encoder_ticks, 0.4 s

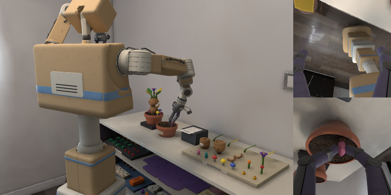R joints 83 22 -111 51 -50 27 -47, 513 -209 98, 5 39 -92, -99 10 -1, 9, tips 0 -14 145, 0 11 146. L joints 152 4 -145 71 -82 71 -142, 403 244 505, 0 0 -100, 0 -100 0, 126, tips 0 75 146, 0 -74 147. Torso joints 588. Base. Camera -841 -809 565, 85 49 -20, 50 -87 -1
2994,2300,780,2630,1480,2352,1517,9,0,-14,145,0,11,146,3777,2096,393,2852,1113,2854,433,126,0,75,146,0,-74,147,588,0,0,2048

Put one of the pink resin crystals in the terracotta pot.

2982,2290,775,2611,1489,2356,1513,0,0,-2,141,0,-6,138,3777,2096,393,2851,1113,2854,433,126,0,75,146,0,-74,147,588,0,0,2048
